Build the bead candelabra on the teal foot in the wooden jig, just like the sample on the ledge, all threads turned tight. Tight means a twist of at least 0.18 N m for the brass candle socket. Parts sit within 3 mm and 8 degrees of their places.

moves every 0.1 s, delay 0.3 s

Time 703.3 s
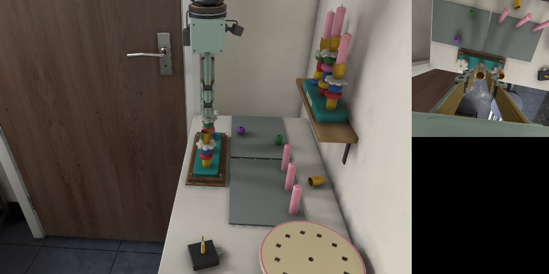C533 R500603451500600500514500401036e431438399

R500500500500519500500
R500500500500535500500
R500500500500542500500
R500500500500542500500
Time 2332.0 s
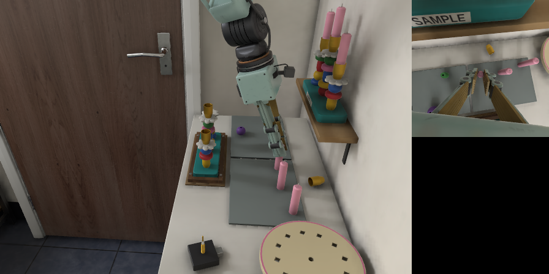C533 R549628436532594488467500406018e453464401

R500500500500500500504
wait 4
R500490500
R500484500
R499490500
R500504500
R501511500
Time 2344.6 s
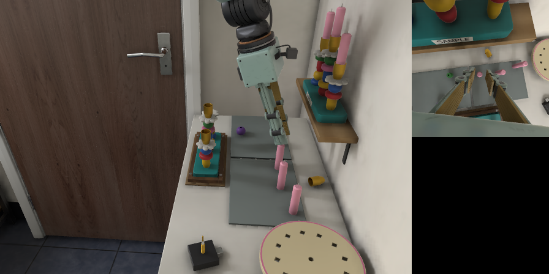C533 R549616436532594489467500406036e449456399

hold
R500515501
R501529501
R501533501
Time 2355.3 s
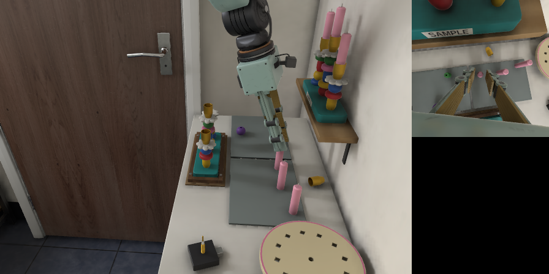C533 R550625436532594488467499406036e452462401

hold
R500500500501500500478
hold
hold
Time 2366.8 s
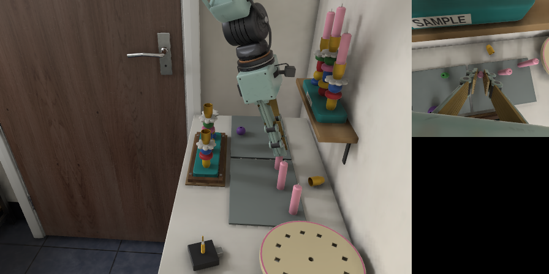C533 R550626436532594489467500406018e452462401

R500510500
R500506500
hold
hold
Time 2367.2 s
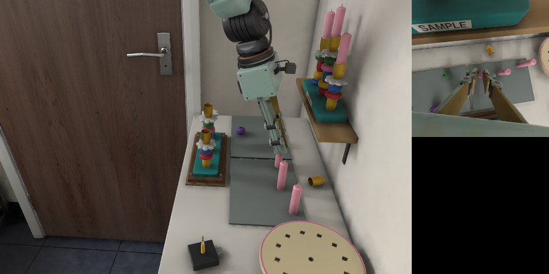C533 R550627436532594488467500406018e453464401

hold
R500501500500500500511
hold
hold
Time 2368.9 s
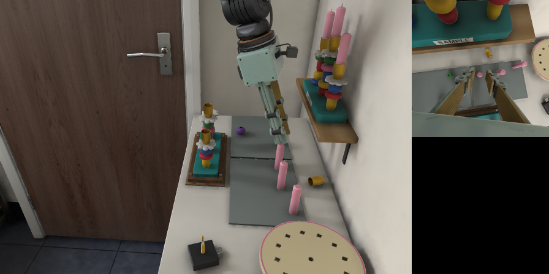C533 R549616436532594489467500406036e449456399

R500516500
R501530500
R501533500
R500522499
R499510500
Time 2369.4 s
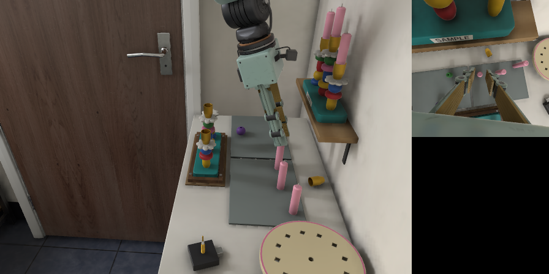C533 R550622436532594489467500406036e451460400

hold
hold
R500499500500500500478
hold
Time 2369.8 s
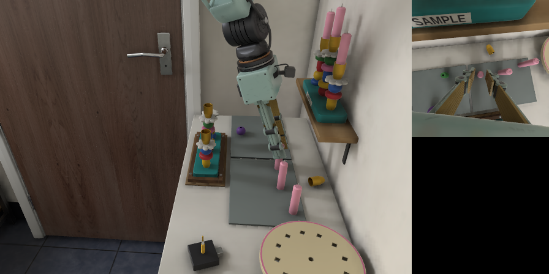C533 R549628436532594489467500406036e453464401

hold
hold
hold
hold
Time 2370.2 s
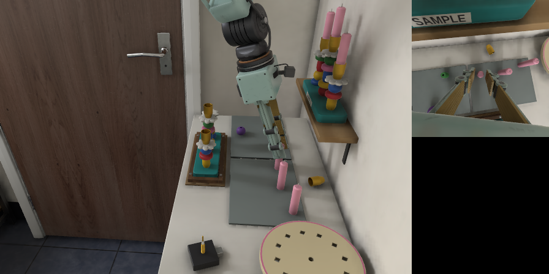C533 R550628436532594488467500406027e453464401

hold
R500500500500500500493
R500500500500500500504
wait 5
R500491500
R500484500
R499490500
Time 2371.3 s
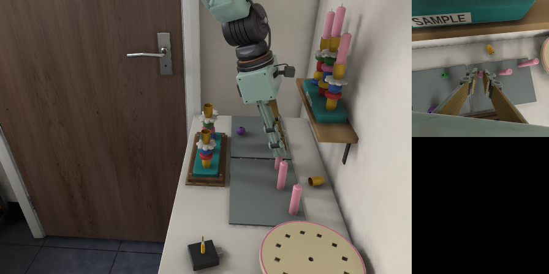C533 R550628436532594488467500406018e453464401

R500504500
R501512500
R501510500
R500506500
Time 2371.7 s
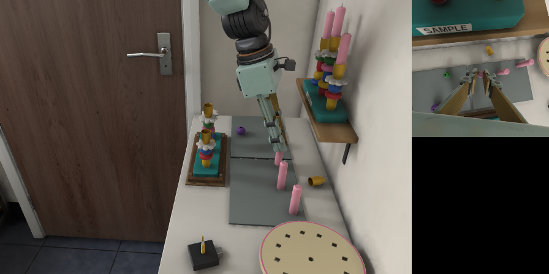C533 R549625436532594488467500406018e452462401

hold
hold
hold
R500501500500500500511
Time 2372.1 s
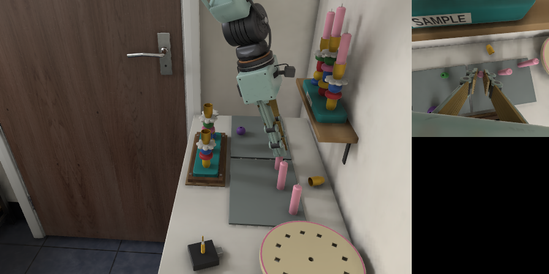C533 R549628436532594488467500406018e453464401

hold
hold
hold
hold
hold
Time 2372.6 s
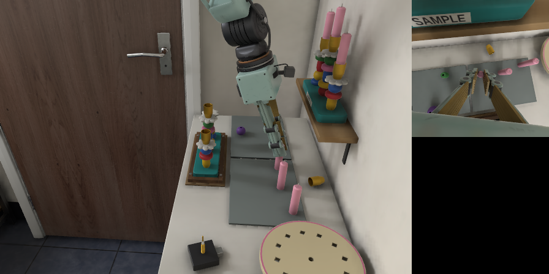C533 R550628436532594489467500406029e453464401

hold
R500483500
R500467500500500500506
R499466500
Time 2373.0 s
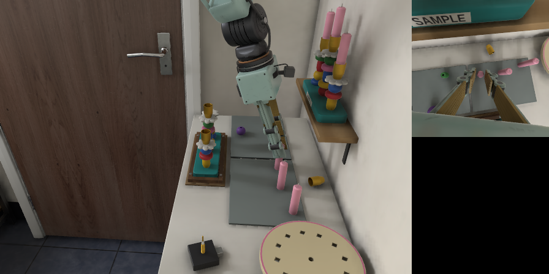C533 R549628436532594489467500406030e453464401

R500481500
R501494499
hold
hold
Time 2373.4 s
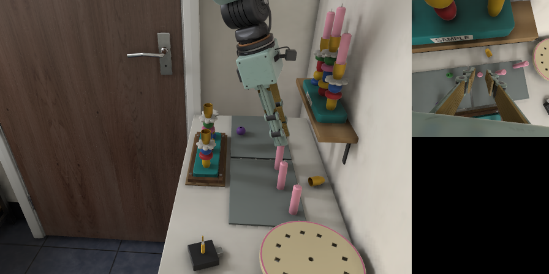C533 R549617436532594489467500406036e449457399

R500500501
hold
hold
hold
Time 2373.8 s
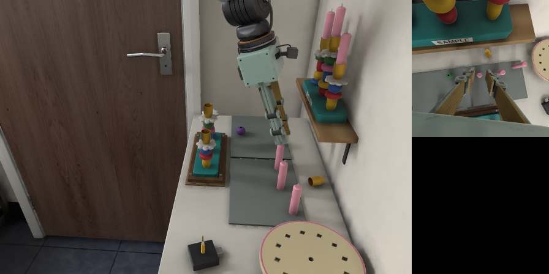C533 R549616436532594489467500406036e449457399

R500516500
R500530500
R501533500
R500522500
R500510500
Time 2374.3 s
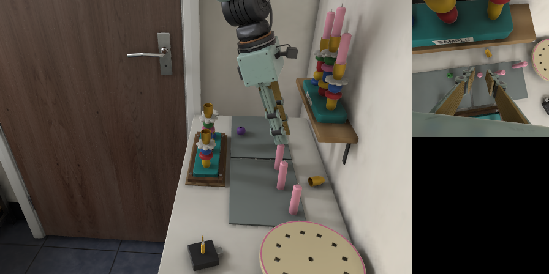C533 R549620436532594489467500406036e451460400

hold
hold
R500499500501500500478
hold
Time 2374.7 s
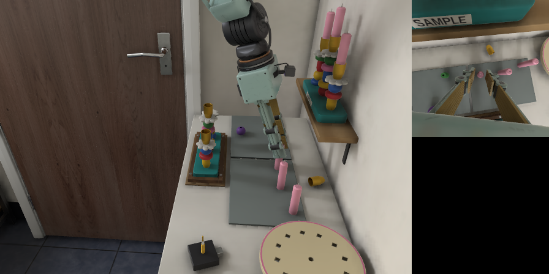C533 R550628436532594488467500406036e453464401

hold
hold
hold
hold
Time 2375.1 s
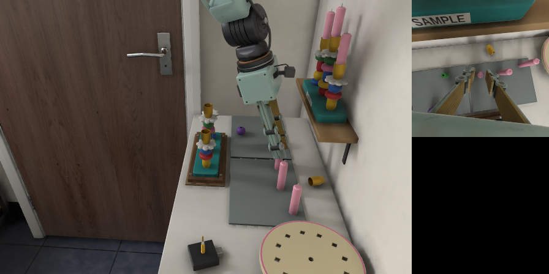C533 R550628436532594489467500406019e453464401

R500500500500500500493
R500500500500500500504
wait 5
R500491500
R500484500
R499490500
R500504500
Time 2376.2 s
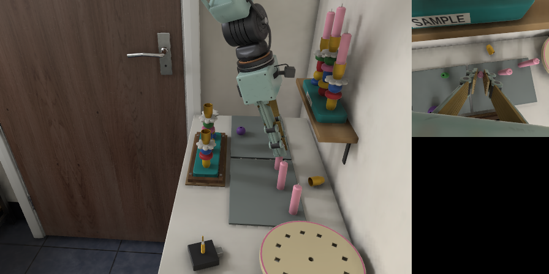C533 R550628436532594489467500406018e452463401

R501512500
R500510500
R500506500
hold
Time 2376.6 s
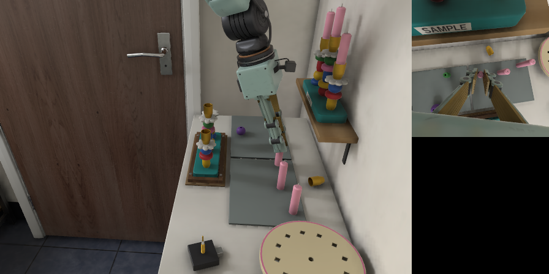C533 R550626436532594489467500406018e452463401

hold
R500500500500500500511
hold
hold
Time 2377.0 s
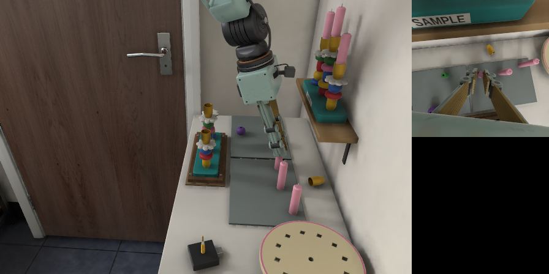C533 R550628436532594489467500406018e453464401

hold
hold
hold
hold
hold
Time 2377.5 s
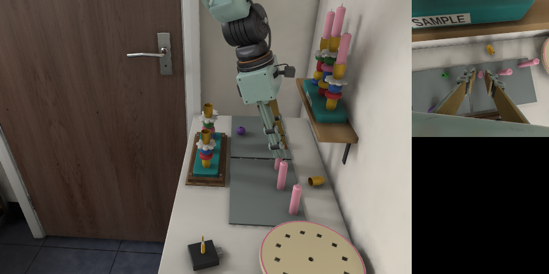C533 R550628436532594489467500406030e453464401

R500483500
R500468500500500500506
R499467500
R499481500
R500493500499501501500
hold
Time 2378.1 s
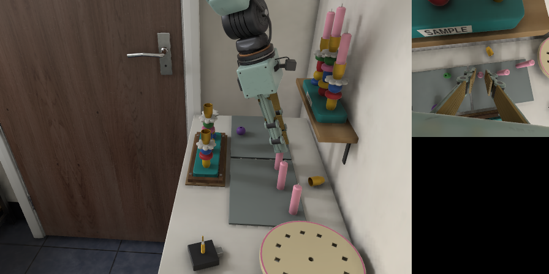C533 R549618436533594489467501406030e449457399

hold
hold
hold
hold
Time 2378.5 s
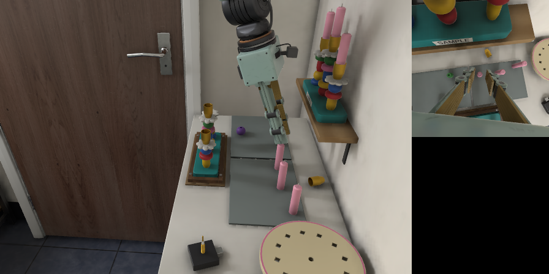C533 R549616436532594488466500406036e449457399

hold
R500515500
R500530500
R501533500
R500522500
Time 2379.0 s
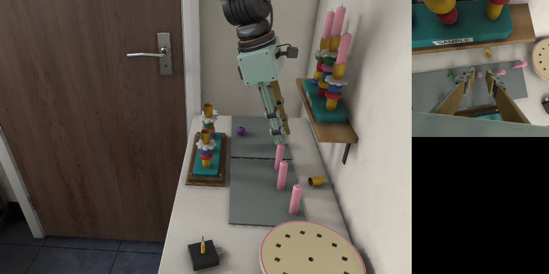C533 R550616436532594488466500406036e450458399

R499509500
hold
R500500500
R500500500500500500478
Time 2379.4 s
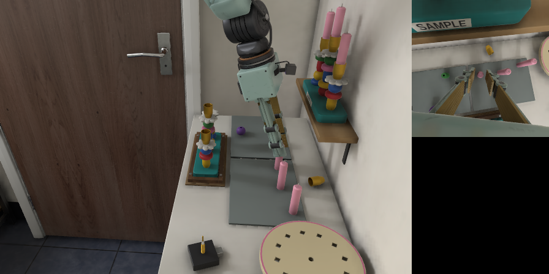C533 R550628436532594488466500406036e453464401

R500501500
hold
hold
hold
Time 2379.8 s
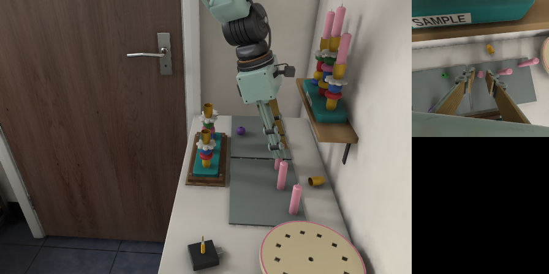C533 R549628436532594488466500406035e453464401

hold
R500500500501500500493
R500500500501500500504
R500500500500500500500
hold
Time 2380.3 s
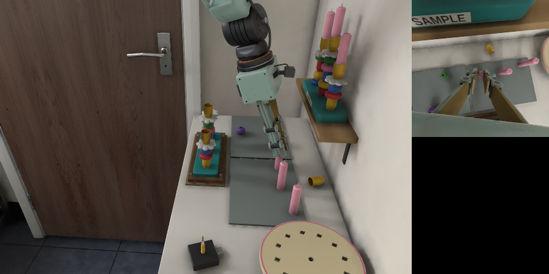C533 R549628436532594488466500406018e453464401

hold
hold
hold
R500491500
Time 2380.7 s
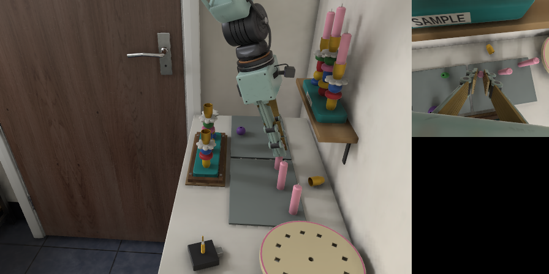C533 R549628436532594489466500406018e453464401

R500484500
R499490500
R500504500
R501512500
R500510500
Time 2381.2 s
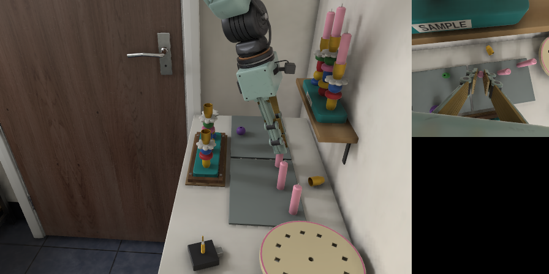C533 R549624436532594489466500406018e451461400

R500506500
hold
hold
hold
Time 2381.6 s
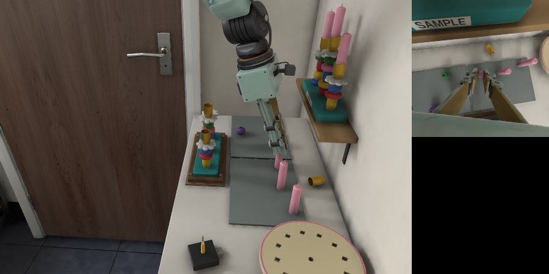C533 R549628436532594488466500406018e453464401

R500501500500500500511
hold
R500500500
hold
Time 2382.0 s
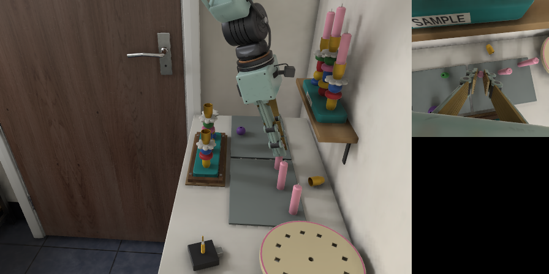C533 R549628436532594489466500406018e453464401

hold
hold
hold
hold
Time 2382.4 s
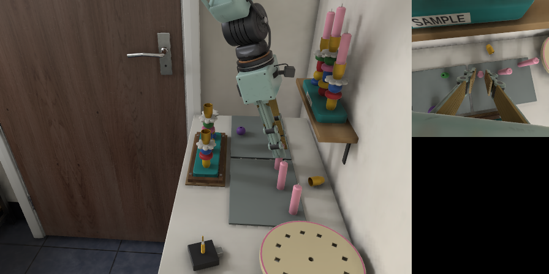C533 R549628436532594489466500406030e453464401

hold
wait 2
R500483500
R500468500500500500506
R499466500
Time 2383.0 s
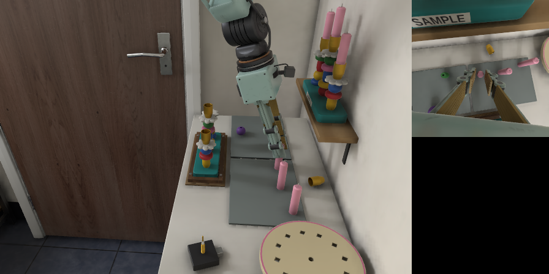C533 R549628436532594489466500406030e453464401

R500481500
R500493500
hold
hold
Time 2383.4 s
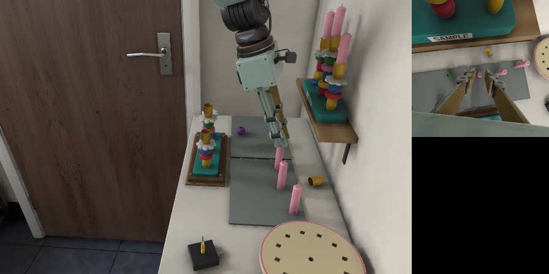C533 R549617436532594489467500406036e449457399

hold
hold
hold
R501516500
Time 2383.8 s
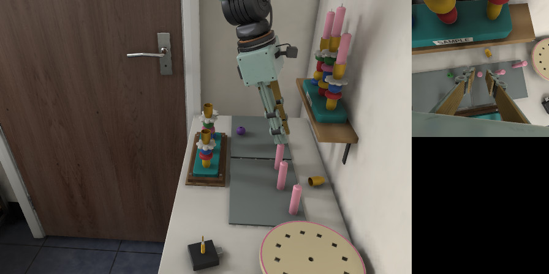C533 R549616436532594489466500406036e449456399

R501530500
R501533500
R499522500
R500510500
hold
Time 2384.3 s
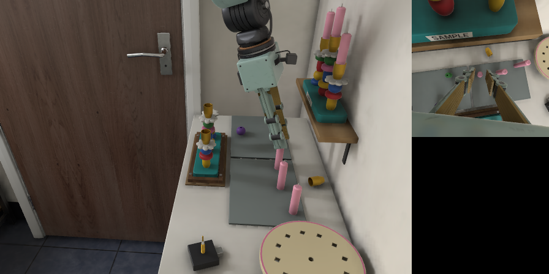C533 R550624436532594488466500406036e452463401

hold
R499499500500500500478
hold
hold
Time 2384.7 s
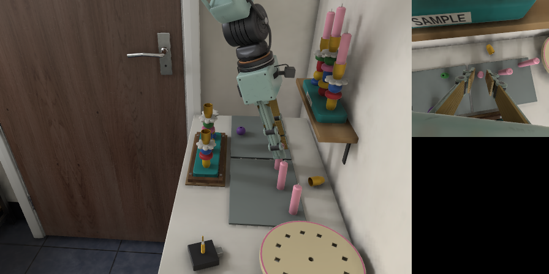C533 R550628436532594489466500406036e453464401

hold
hold
hold
R500500500500500500493
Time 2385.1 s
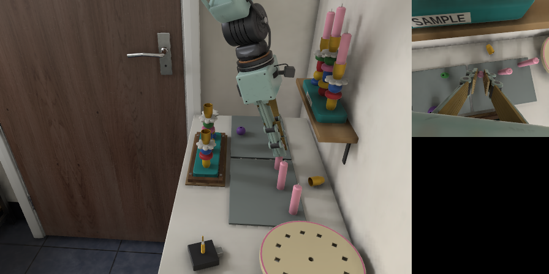C533 R549628436532594488466500406018e453464401

R500500500500500500504
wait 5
R500492500
R500486500
R500491499
R501504499
R501510500
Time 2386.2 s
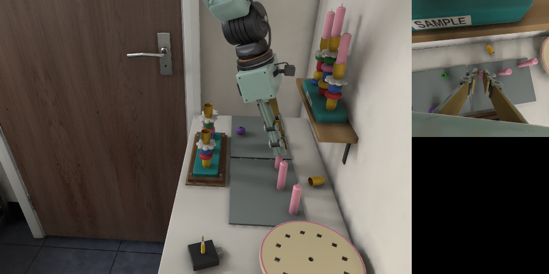C533 R549624436532594489466500406018e452462401

R500509500
hold
hold
hold
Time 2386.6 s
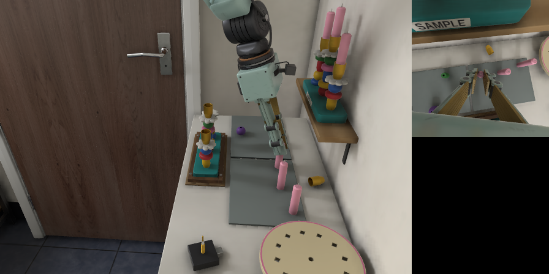C533 R550627436532594488466500406018e453464401

hold
R500501500500500500511
hold
hold
hold
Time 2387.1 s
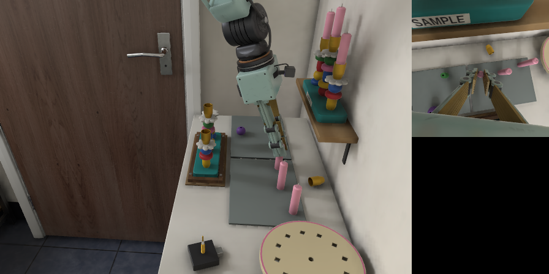C533 R550628436532594488466500406018e453464401

hold
hold
hold
hold
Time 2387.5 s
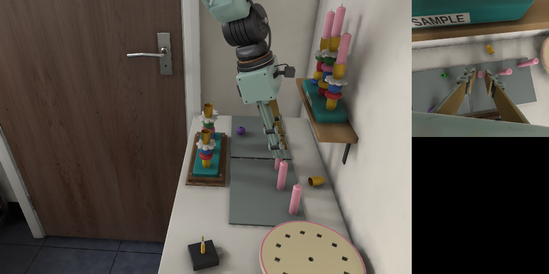C533 R550628436532594488466500406030e453464401

hold
hold
hold
hold
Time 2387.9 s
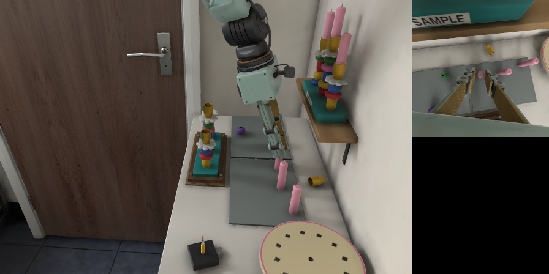C533 R550628436532594488466500406030e453464401

R500483500
R500467500500500500506
R499466500
R500481501
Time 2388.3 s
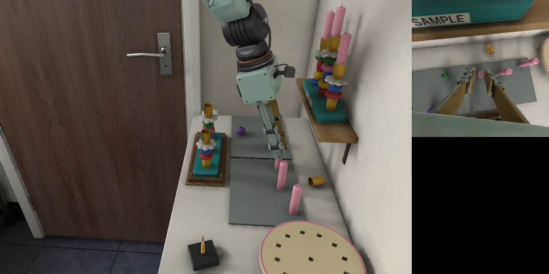C533 R550626436532594488467500406030e452462401

R500494501
R500497500
hold
hold
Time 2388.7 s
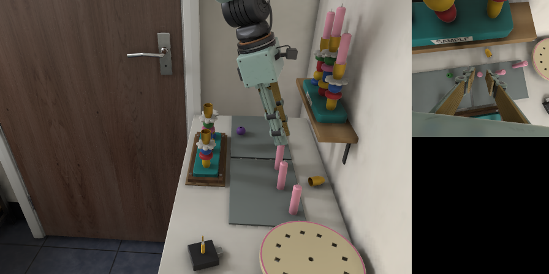C533 R549616436532594489466500406036e449457399

hold
hold
R501515500
R501529500
R501533500
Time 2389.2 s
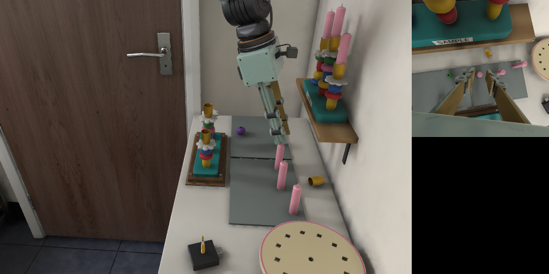C533 R549616436532594488466500406036e449457399

R499522500
R500510500
hold
hold
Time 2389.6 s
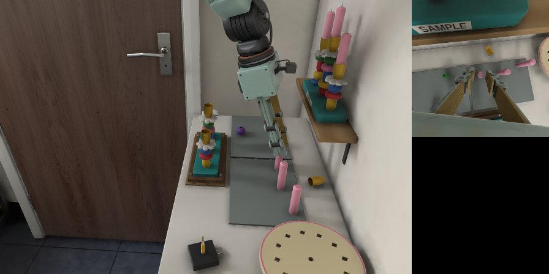C533 R550627436532594488466500406036e453463401

R499499500500500500478
hold
hold
hold
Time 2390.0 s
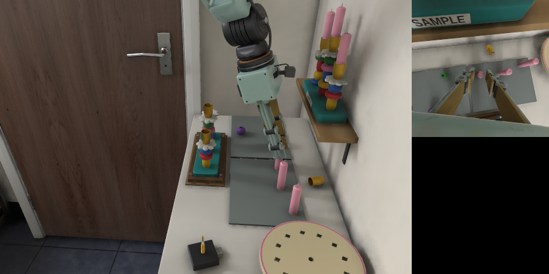C533 R550628436532594488466500406036e453464401

hold
hold
R500500500500500500493
R500500500500500500504
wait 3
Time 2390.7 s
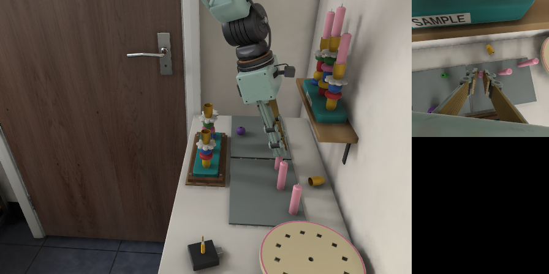C533 R550628436532594488466500406018e453464401

hold
R500491500
R500484500
R499490500
R500504501
R501512500
R500510500
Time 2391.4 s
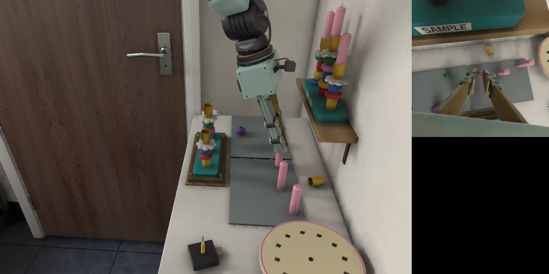C533 R549624436532594488466500406018e451461400

R500506500
hold
hold
R500500500
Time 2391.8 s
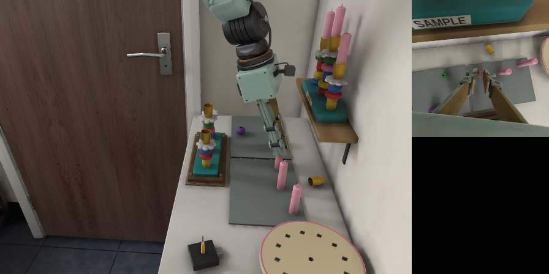C533 R550628436532594488466500406018e453464401

R500501500500500500511
R500500500
hold
hold
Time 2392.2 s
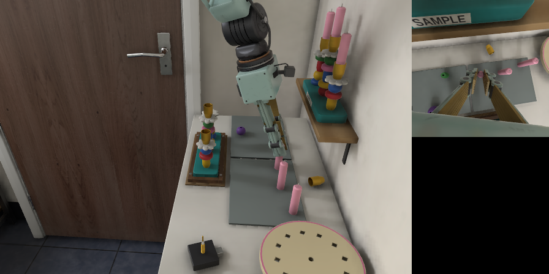C533 R550628436532594488466500406019e453464401

hold
hold
hold
hold
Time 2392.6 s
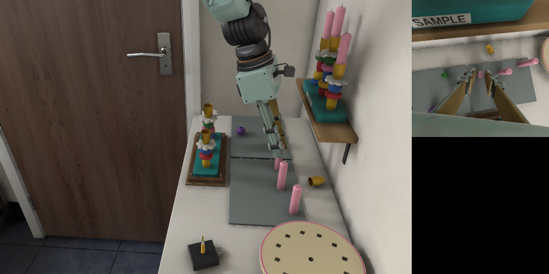C533 R550628436532594488467500406030e453464401

hold
R500483500
R500468500500500500506
R499467500
R500481500
